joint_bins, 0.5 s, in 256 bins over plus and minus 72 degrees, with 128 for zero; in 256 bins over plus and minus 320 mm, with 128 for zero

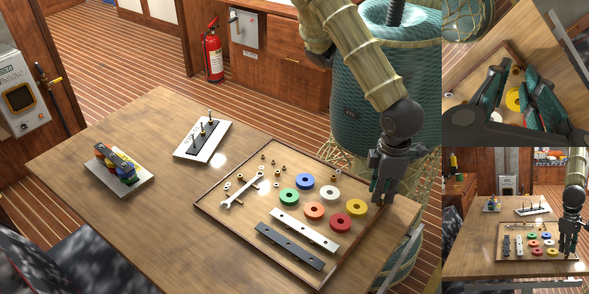R joints 145 -9 63 109 -35 -53 130, 449 278 907, 0 -1 -100, 73 68 -1, 24. Torso joints 454. Camera 1128 587 1653, -43 -63 -64, -78 62 -9

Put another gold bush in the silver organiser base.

128 127 128 128 128 129 128 55 128
